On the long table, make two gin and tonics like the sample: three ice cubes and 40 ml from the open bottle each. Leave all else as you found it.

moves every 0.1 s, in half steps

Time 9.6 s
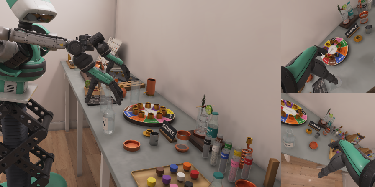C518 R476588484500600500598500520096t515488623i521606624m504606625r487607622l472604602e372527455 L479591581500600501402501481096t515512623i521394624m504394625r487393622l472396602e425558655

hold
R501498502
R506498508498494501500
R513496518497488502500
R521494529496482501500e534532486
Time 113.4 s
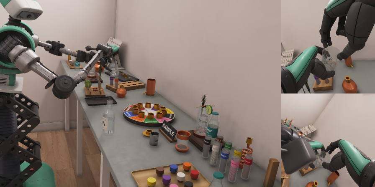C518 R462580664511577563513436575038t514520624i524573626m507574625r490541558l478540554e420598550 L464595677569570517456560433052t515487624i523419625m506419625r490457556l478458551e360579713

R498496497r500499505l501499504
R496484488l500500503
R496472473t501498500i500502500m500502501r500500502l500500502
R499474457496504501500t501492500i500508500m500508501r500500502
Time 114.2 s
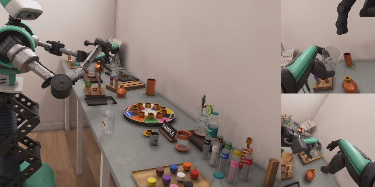C518 R463576648512582556520443580068t515505624i524589626m507589626r490540566l479539559e420593537 L464595677569570517456560433052t515487624i523419625m506419625r490457556l478458551e360579713

R520504403479512508500 L509482547495486496500
R520506403480510507500 L514474576491480494500
R521508405480510507500 L515466594490476493500e490486514
R519508406480512509500 L508468605487474492500e485484518
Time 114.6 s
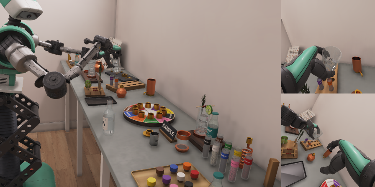C518 R469578624511591540531458586074t515502624i524591626m507591626r490540566l479539559e418588524 L467590692569568523469557424052t515487624i523419625m506419625r490457556l478458551e359578715

R520508403480512509500 L497474607487474492500e481488518
R520508403479512508500 L486480608487472492500e474490518
R518510404479512508500 L475484606490472493500e471492521
R519510406479512508500 L468488604490474493500e468494520
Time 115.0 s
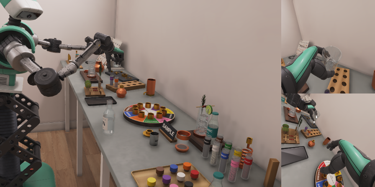C518 R473580602508596525541474587074t515502624i524591626m507591626r490540566l479539559e414582513 L464586716568567530488550414052t515486624i523419625m506419625r490457556l478458551e353575719

R521512405479510508500 L463494604487474492500e467496519
R522508403479510508500 L461494604487472492500e467494519
R522510406480512509500 L456498600488472494500e466496517
R520510417481512508500 L452500598488474494500e466494517
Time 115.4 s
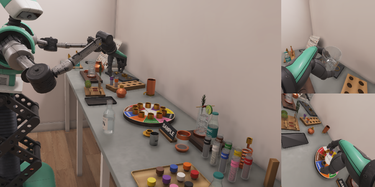C518 R478583581503599509550490586074t515502624i524591626m507591626r490540566l479539560e410576506 L455586739565567537509542410052t515486624i523419625m506418625r490457556l478458551e346575724

R518506428485510506500 L449500597487472492500e464492515
R512506448488506504500 L444506594487472492500e468494513
R509502464491504501500 L441506593488472494500t503469493e465494513
R503502480 L436508589488474494500e462494512
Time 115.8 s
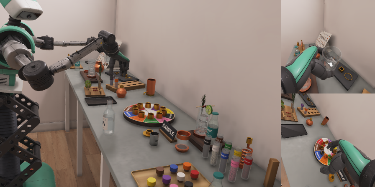C518 R481584569501600501554499584074t515502624i524591626m507591626r490540566l479539560e409573504 L445587758561567543527533410052t514486624i523419625m506418625r490457556l478458551e338573727

L434512586487474492500e461494510
L427516581487474492500e461492510
L421520573488472494500e458492510
L416524564488472494500
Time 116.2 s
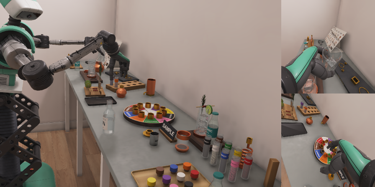C518 R481585567500600500555500584074t515502624i524591626m507591626r490540566l479539559e408573503 L427591778555568548549521415052t515486624i523419625m506418625r490457556l478458551e329572729

L413528557488472494500
L409534547488474494500
L406536540488474494500
L404540531487472492500
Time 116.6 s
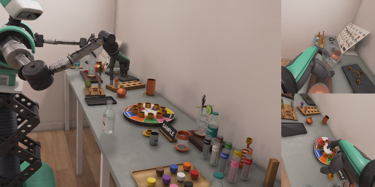C518 R481585567501600500554500584074t515502624i524591626m507591626r490540566l479539559e408573503 L407599789549570552566510425052t515486624i523419625m506418625r490457556l478458551e317570730

L406542523487474492500
L420542515489478495500t504468493
L438536509490482497500
L468528510493488497500
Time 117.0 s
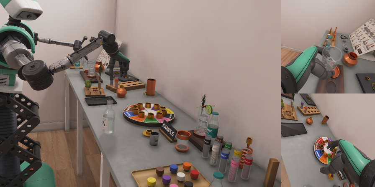C518 R481585567501600500555500584074t515502624i524591626m507591626r490540566l479539559e408573503 L390609793544572554578501437052t515486624i523419625m506418625r490457556l478458551e308567730

L494520512497494500500
L503512505
L503502500500498500500
R499498498
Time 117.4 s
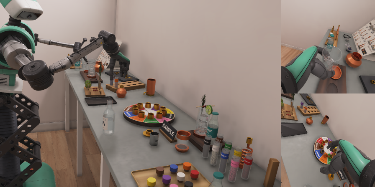C518 R482585568501600500555500584074t515502624i524591626m507591626r490540566l479539559e408573503 L389612795542572555580500439052t516486624i523419625m506418625r490457556l478458551e309568730

L499496498
hold
hold
L511498509
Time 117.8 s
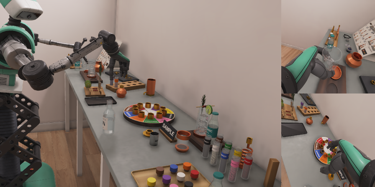C518 R481584567501600500555500584074t515502624i524591626m507591626r490540566l479539560e408573503 L389612795542572555580500440052t516486624i523419625m506418625r490457556l478458551e309568730

L524498520
L530500525498502501500e534512500
L530504525e536510499
L525508522
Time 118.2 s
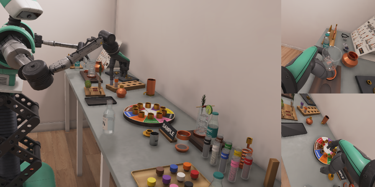C518 R482584568501600500554500584074t515502624i524591626m507591626r490540566l479539560e408573503 L396613801542573554579499439052t516486624i523419625m506418625r490457556l478458551e316571730

L518512515
L507518507
L503522500
L499520498
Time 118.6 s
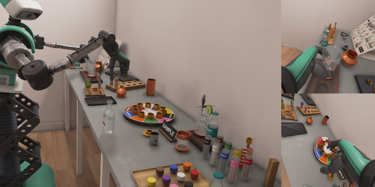C518 R481585567501600500555500584074t515502624i524591626m507591626r490540566l479539559e408573503 L398618803542573554579499439052t516486624i523419625m506418625r490457556l478458551e320574729

L499514498
L499506498
hold
hold
Lt501484498i500507499m500508498
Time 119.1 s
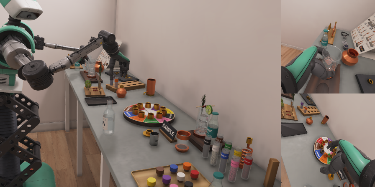C518 R481584567501600500555500584074t515502624i524591626m507591626r490540566l479539559e408573503 L397619802542573554579500439052t516486624i524419625m506418625r490457556l478458551e320574729

L500498500t499500500i500501500m500501500
Lt500501500i500499500m500499500
Lt500501500i500498500m500498500
Lt501501500i500498500m500498500
Lt501502500i500497500m500497500
Lt500509499i500492500m500492500r500502504l500501503
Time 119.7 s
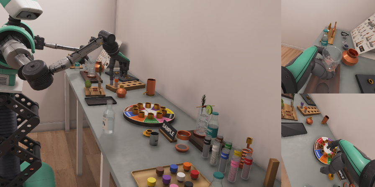C518 R481584567501600500555500584074t515502624i524591626m507591626r490540566l479539559e408573503 L398619803542573554579500439059t516490625i524416625m506415625r490457556l478458551e320574729

Lt499510500i500491500m500491500
Lt499507500i500495500m500495500r500502507l501502506
Lt500502500l500501503
R500502493502502503500 L494492495r500500504l500500503
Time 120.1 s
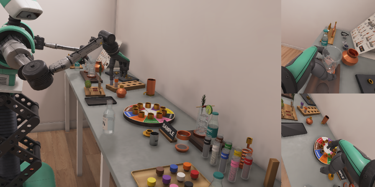C518 R481584567501600500555500584074t515502624i524591626m507591626r490540566l479539559e408573503 L398619803542573554579500439076t515499624i524408625m506408625r490460562l478460556e320574729

R503508476507506507500 L483472480r500500502l500500502
R504514458514510510500 L474454467t500496500i500504500m500505500r500500503l501501503
R505516438520514515500 L468446461500502500500t500490500i500510500m500510500
R511514426523516518500 L471444466501506502500t500487500i500512500m500512500
